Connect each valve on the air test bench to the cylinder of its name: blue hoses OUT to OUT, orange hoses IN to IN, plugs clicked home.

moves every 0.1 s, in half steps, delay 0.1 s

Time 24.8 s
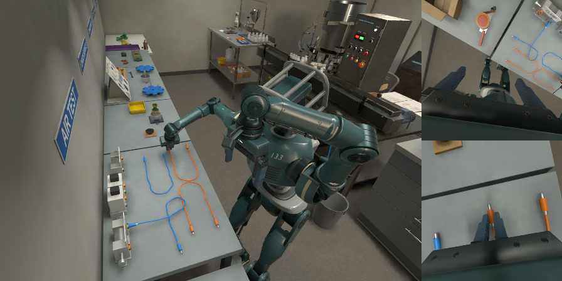C535 R447735548485591539593501536012e515668570 L530619375500600499441501581110e600589374

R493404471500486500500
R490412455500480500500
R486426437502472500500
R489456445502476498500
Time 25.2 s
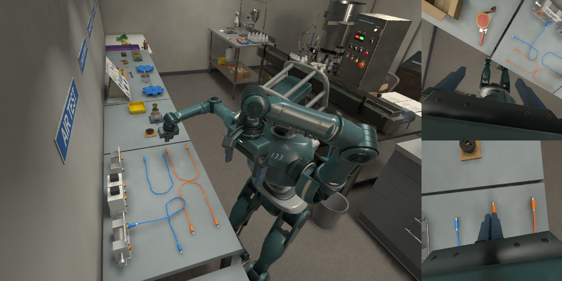C535 R446715542480591537589501546002e514666570 L530619375500600499441501581110e600589374

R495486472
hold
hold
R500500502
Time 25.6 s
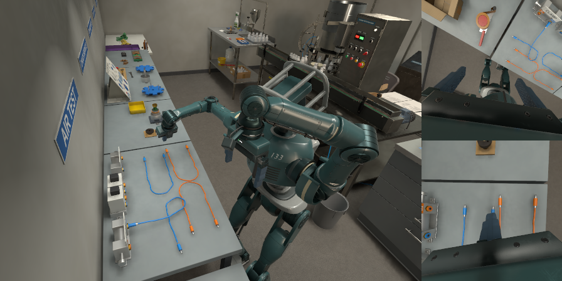C535 R444707533476591535582500557000e510665568 L530619375500600499441501581110e600589374

hold
R500502500500500500510
R500516504500504500508
R503532512500510500514
R506552520500516500500
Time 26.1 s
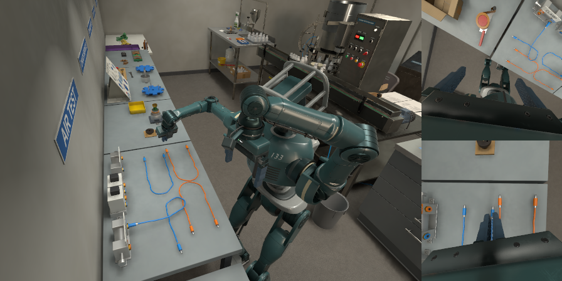C535 R444709534477591535583500556006e510665568 L530619375500600499441501581110e600589374

R507568525500518500518
R507572527500520502500
R507568525500520502504
R506554520500516500500
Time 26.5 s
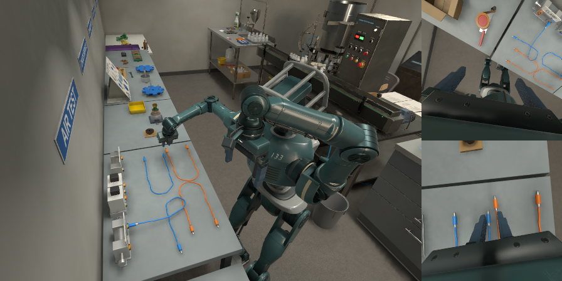C535 R445722539481591538590500545024e511664569 L530619375500600499441501581110e600589374

R503538514500512500500
R503520508
hold
hold
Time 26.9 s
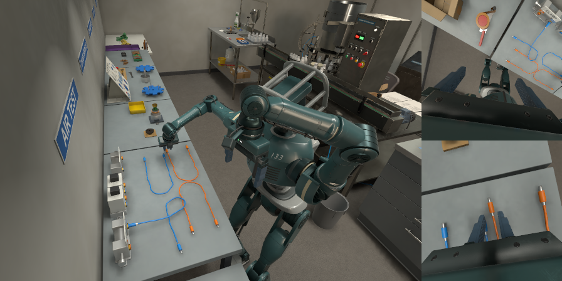C535 R446731542485591540593500536028e510663568 L530619374500600499441501581110e600589374

hold
hold
R495508509e504508502
R492520517500498500500
R490532521
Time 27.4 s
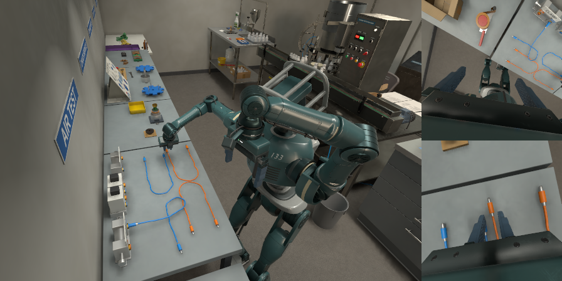C535 R446731542485591540593500536028e511664569 L530619374500600499441501581110e600589374

R492538519500496500500
R495534515
R497524508
R500514502
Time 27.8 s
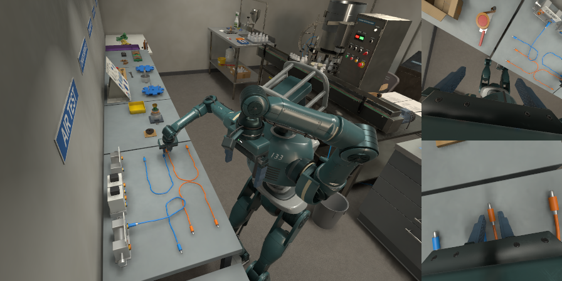C535 R444738546484591539593500538028e510664568 L530619375500600499441501581110e600589374

hold
R500504500
R500504500498500500472
hold
hold
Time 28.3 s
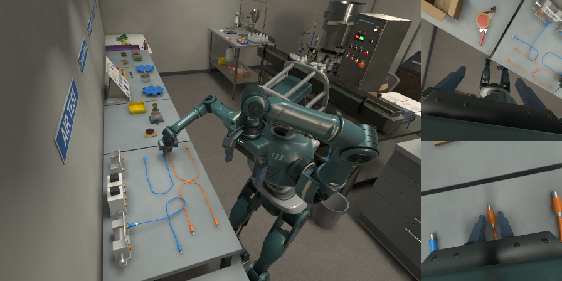C535 R444740547484590539593500538027e510664568 L530619374500600499441501581110e600589374

hold
hold
hold
hold
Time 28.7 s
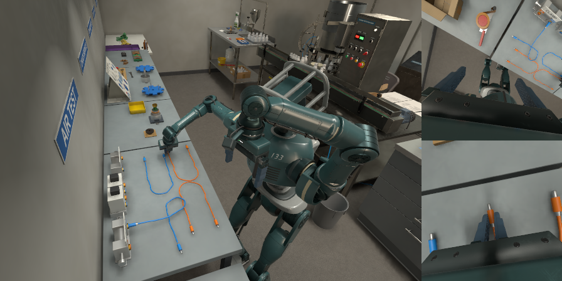C535 R445740547484591539593500538012e510664568 L530619374500600499441501581110e600589374

hold
R497484494500498500500
R495462490500494500500
R496434484500490500500
R496416480500488500500e515506507
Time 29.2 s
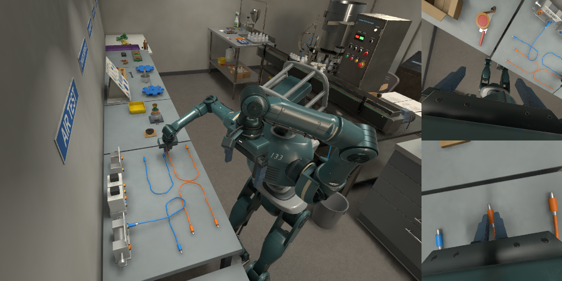C535 R444734545483591538591500541012e511664569 L530619375500600499441501581110e600590374

R495402474500486500500e508508503
R493398469500484500500e498506498
R491410449502476500500
R487430429502470498500
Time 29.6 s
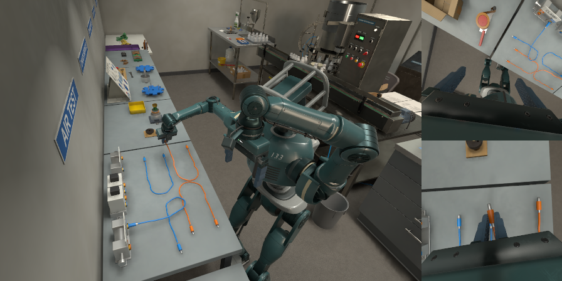C535 R443714539478591536586501551012e513665570 L530619375500600499441501581110e600589374

R483460413500466498500
R482486403498464500500
R484500401500462500500
R484502401500462500500
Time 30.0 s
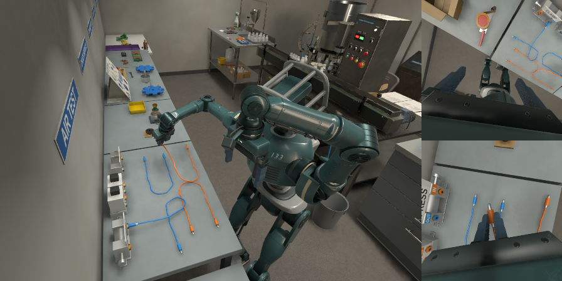C535 R440706523471591530572500569012e504662565 L530619374500600499441501581110e600589374

R482504399498460500500
R482504399498460500500
R484502399500462500500
R484502399500462500500
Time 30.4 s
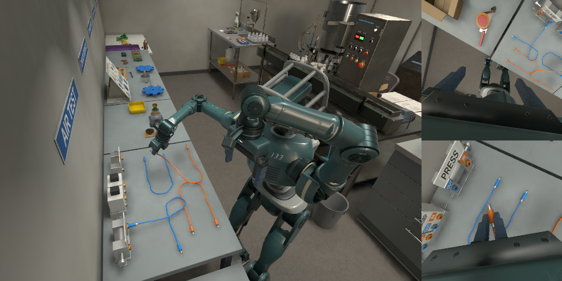C535 R436707499462591520547500589012e493658557 L530619375500600499441501581110e600589374

R484502399500462500500
R484504401498462500500
R484502401498462500500e463480447
R484502401500462500500
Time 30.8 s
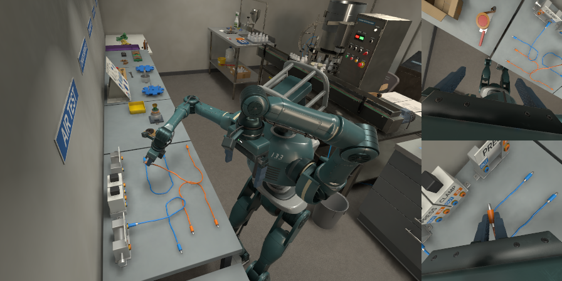C535 R433708478458591508520500598012e483655546 L530619374500600499441501581110e600589374

R482502403500462500500
R483514407500462500500
R480538420500462500500
R478564436500464500500
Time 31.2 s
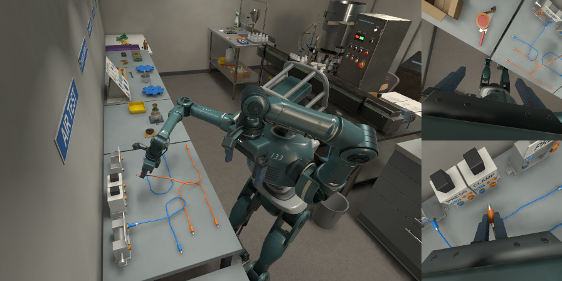C535 R429710458458591497492500600012e475652533 L530619375500600499441501581110e600590374

R478580456498468500500
R481580472498474500500
R484564483500482500500
R491544489500488500500
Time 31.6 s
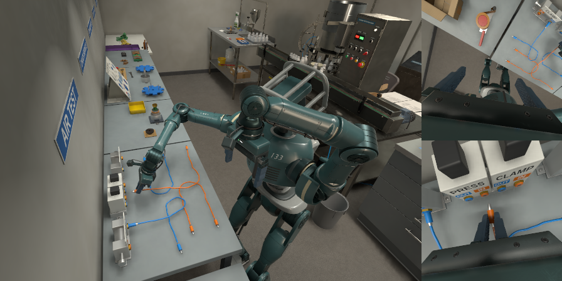C535 R425725449460591488471500596012e472656525 L530619375500600499441501581110e600590374

R496522496500494500500
hold
hold
hold
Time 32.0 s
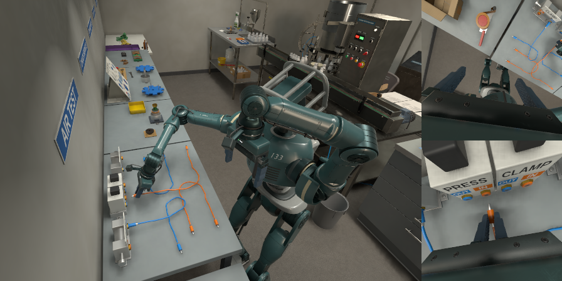C535 R424730448460591486467500594012e471659523 L530619375500600499441501581110e600590374

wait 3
R489502495
R481502490500498500500e497494486
R481502490
R485500493
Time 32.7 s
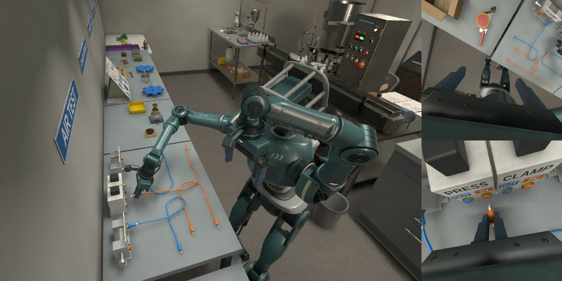C535 R422730447460591486467500594012e470658522 L530619375500600499441501581110e600590374

R488502497
R488500497
R488500497500500502500
R487500495
